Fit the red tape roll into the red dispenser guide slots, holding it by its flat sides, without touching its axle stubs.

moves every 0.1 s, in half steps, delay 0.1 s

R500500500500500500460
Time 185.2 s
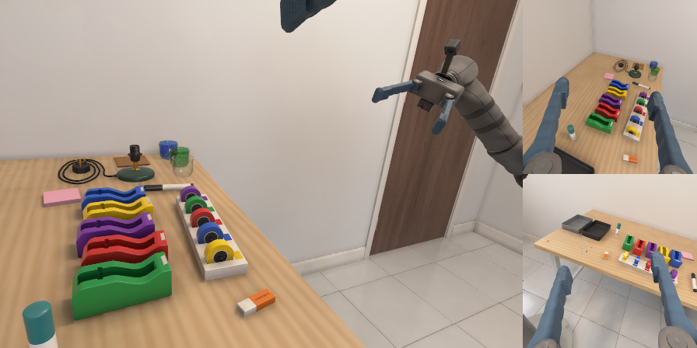C520 R573516407431530434428468561124e680550437 L492486319429528565569511571124e554512208

R484504498501502497460
R461512496503506492460
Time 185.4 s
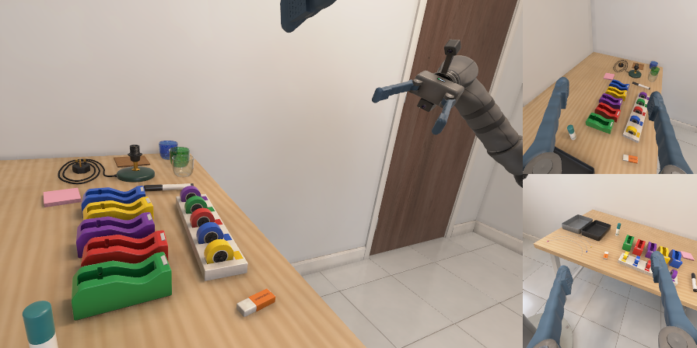C520 R573516407431530434428468561124e680550437 L492486319429528565569511571124e554512208

R430520490504510485460
R402528487505514478460
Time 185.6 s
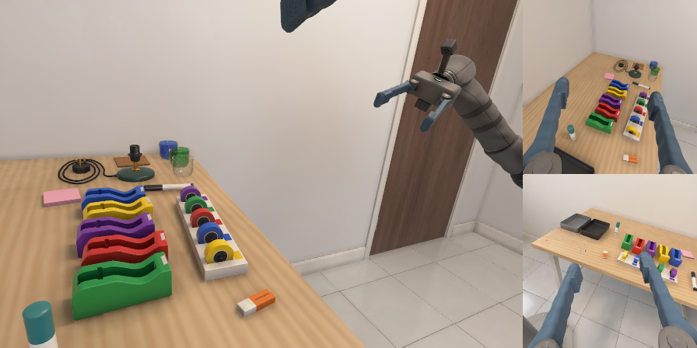C520 R570517406431532435428469562084e679550438 L492486319429528565569511571124e554512208

R382534486506518473460e391476574
R368538485507522473500e370472572
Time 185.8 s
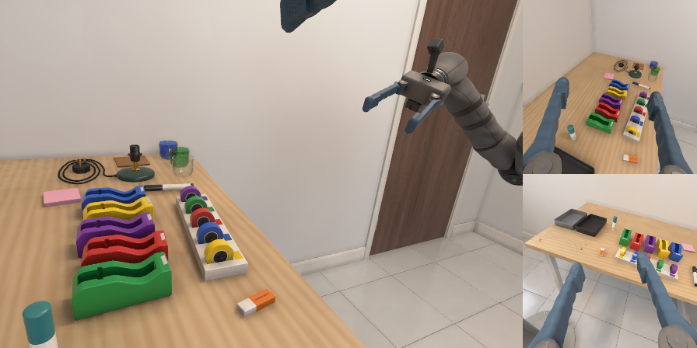C520 R562519405431537438428473564084e674548443 L492486319429528564569511571124e554512208

R364542485508524470500e354472560
R361544484510524469500e343470547
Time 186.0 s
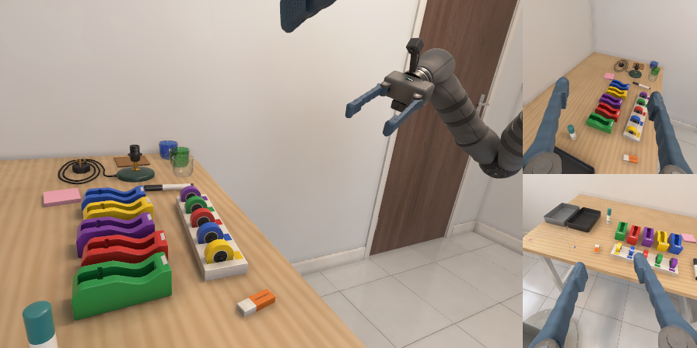C520 R554521404431542441429477567075e664546449 L492486319429528564569511571124e554512208

R361544484510524469500e338472529
R361546484510522469500e337472512
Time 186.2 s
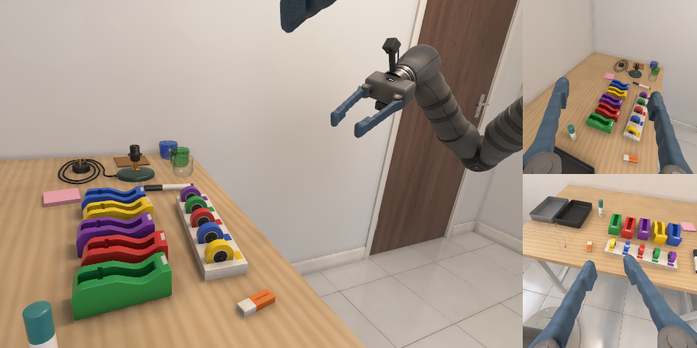C520 R540526402432551448432482571044e652544454 L492486319429528564569511572124e554512208

R361548484508522470500e340474496
R363550483508522470500e342472481
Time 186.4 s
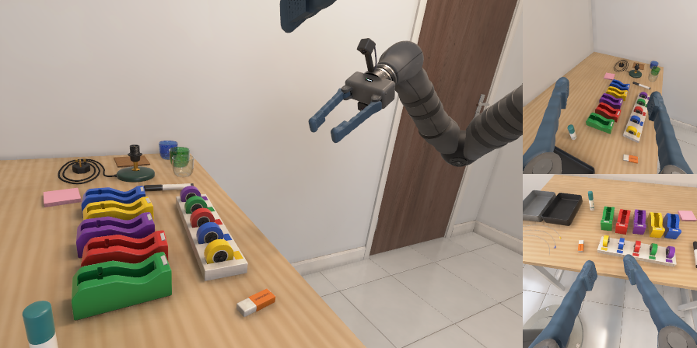C520 R529529401433558453435486575044e638542455 L492486319429528564569511572124e554512208

R362552481508524470500e348466474
R364554480510524469500e355448480
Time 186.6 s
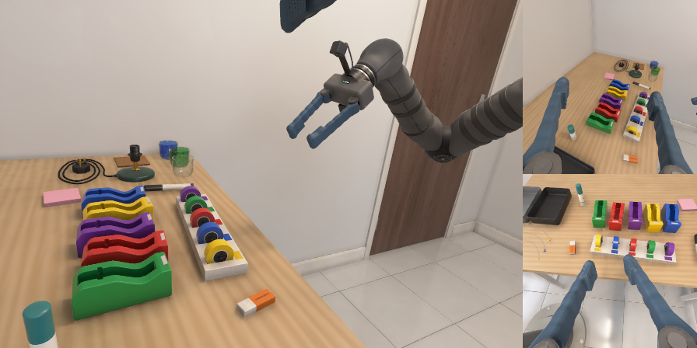C520 R518534400436565458438490578044e626540454 L492486319429528564569511572124e554512208

R366558480510524469500e364428485
R367562483510522469500e368414485
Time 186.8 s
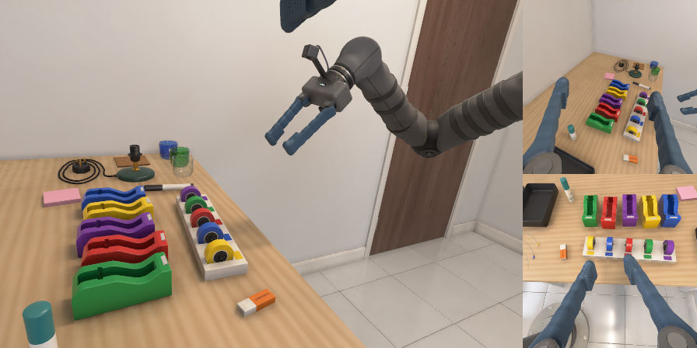C520 R507538398440571464443493582044e614537452 L492486319429528564569511572124e554512208

R370568484511522471500e376410477
R374574484509522472500e377414461
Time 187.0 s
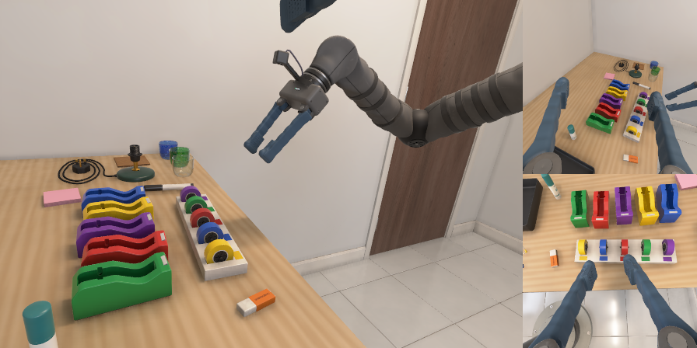C520 R497543397444577469447496585044e603530451 L492486319429528564569511572124e554512208

R386578486509522472500e388424447
R401578490508520474500e401440437
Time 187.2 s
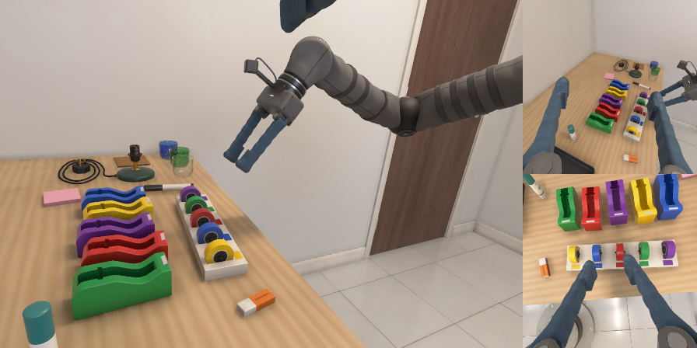C520 R487549396449582474452498588044e593523449 L492486319429528564569511572124e554512208

R422572492506516480500e424462438
R444566492
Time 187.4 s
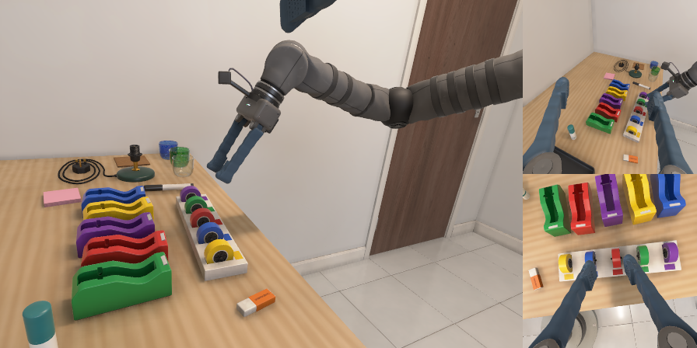C520 R479555395454586478456500590044e585518444 L492486319429528564569511572124e554512208

R463552495502506495500
R479540496
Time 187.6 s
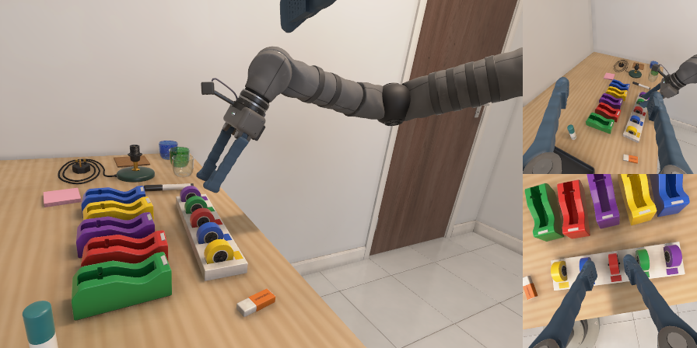C520 R475559395457588480459500591044e579515440 L492486319429528564569511571124e554512208

R489526496
hold
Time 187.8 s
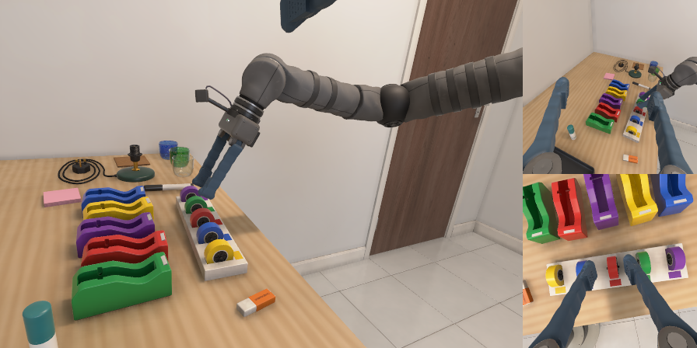C520 R473564394457588481460500591044e578516437 L492486319429528565569511571124e554512208

hold
hold
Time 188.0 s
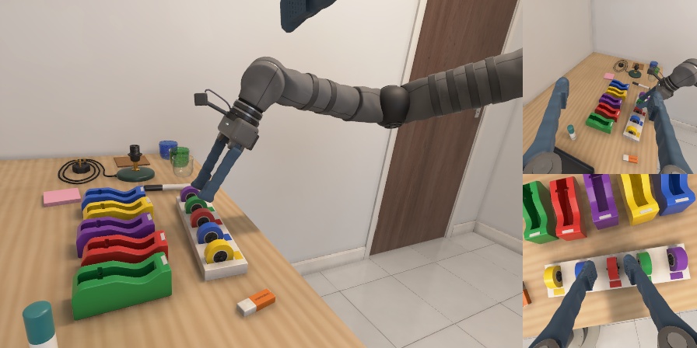C520 R472565394457588481460500592044e578517436 L492486319429528565569511571124e554512208

hold
R493508499
R488520497
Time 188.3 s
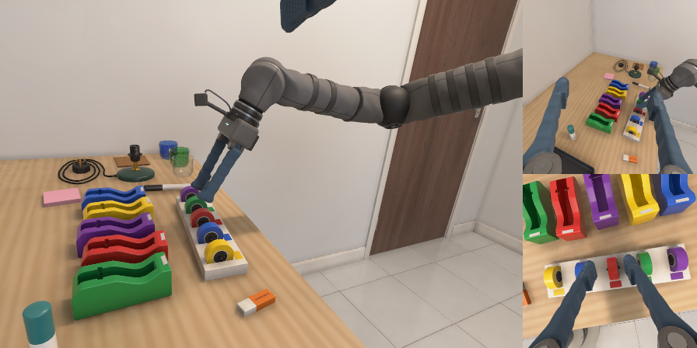C520 R472565394457588481460500592044e578517436 L492486319429528565569511571124e554512208

R482536495
R481546493
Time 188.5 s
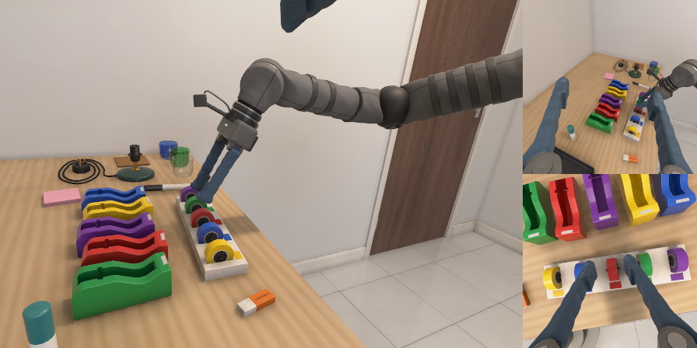C520 R472566394457588481460500592044e577517436 L492486319429528565569511571124e554512208

R487546495e493506484
R491542495e495504489
